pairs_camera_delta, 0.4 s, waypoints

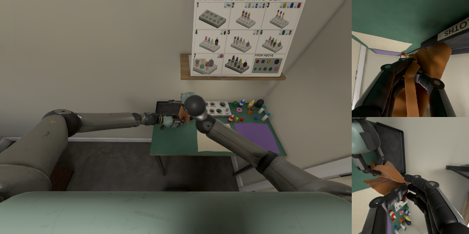R 58 -90 674, -5 -21 98, -4 -98 -22, 0, tips 0 -15 143, 23 -3 145, 0 2 146, -23 -4 145. L 39 20 822, 85 4 53, -30 -77 56, 0, tips 0 8 146, 23 2 145, 0 -7 149, -23 2 145. Base. Head 0 54. Camera 786, 0 -58 -81

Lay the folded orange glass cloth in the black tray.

R: position x=+3 y=-4 z=+12 rotation rx=+2.7 ry=+0.6 rz=+0.8 thumb thumb_x=+0 thumb_y=+2 thumb_z=-1 index index_x=+0 index_y=+1 index_z=+0 middle middle_x=+0 middle_y=-2 middle_z=-1 ring ring_x=+0 ring_y=+1 ring_z=+0 | L: position x=-74 y=-27 z=-24 rotation rx=+18.1 ry=-17.8 rz=+2.4 thumb thumb_x=+0 thumb_y=-10 thumb_z=-4 index index_x=+0 index_y=+0 index_z=+0 middle middle_x=+0 middle_y=+9 middle_z=-3 ring ring_x=+0 ring_y=+0 ring_z=+0 | base forward=+0 left=+0 turn_left=+0.0
